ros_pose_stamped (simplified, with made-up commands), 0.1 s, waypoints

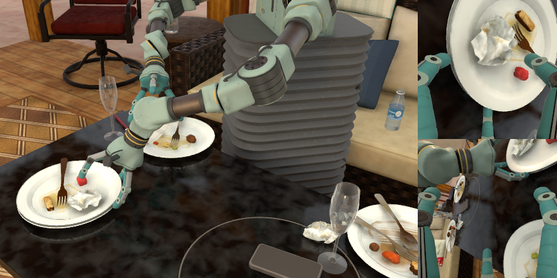R 495 234 172, 9 90 -43, -5 -43 -90, 142, tips 0 -82 147, 71 41 147, -71 41 146. L 638 402 48, 52 -5 -85, 85 -9 52, 120, tips 0 68 146, 59 -33 147, -60 -34 147. Camera 549 1342 724, -16 -85 -51, -98 18 1
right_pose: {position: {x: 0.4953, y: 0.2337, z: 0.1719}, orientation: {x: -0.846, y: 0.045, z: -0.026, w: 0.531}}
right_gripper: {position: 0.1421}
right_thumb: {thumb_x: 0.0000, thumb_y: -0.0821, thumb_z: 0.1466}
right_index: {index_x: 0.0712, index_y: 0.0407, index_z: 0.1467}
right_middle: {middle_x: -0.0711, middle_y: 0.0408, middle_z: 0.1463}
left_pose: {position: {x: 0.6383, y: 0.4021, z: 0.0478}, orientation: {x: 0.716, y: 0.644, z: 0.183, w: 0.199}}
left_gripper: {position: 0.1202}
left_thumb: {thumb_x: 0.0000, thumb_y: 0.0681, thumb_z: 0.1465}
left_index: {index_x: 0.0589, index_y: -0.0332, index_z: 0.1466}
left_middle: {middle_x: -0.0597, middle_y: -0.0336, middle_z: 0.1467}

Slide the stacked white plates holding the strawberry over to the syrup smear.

right_pose: {position: {x: 0.4947, y: 0.2337, z: 0.1722}, orientation: {x: -0.848, y: 0.043, z: -0.026, w: 0.527}}
right_thumb: {thumb_x: 0.0000, thumb_y: -0.0812, thumb_z: 0.1470}
right_index: {index_x: 0.0713, index_y: 0.0408, index_z: 0.1466}
right_middle: {middle_x: -0.0718, middle_y: 0.0409, middle_z: 0.1463}
left_pose: {position: {x: 0.6523, y: 0.3998, z: 0.0487}, orientation: {x: 0.716, y: 0.642, z: 0.183, w: 0.204}}
left_gripper: {position: 0.1060}
left_thumb: {thumb_x: 0.0000, thumb_y: 0.0680, thumb_z: 0.1465}
left_index: {index_x: 0.0572, index_y: -0.0306, index_z: 0.1478}
left_middle: {middle_x: -0.0575, middle_y: -0.0300, middle_z: 0.1474}
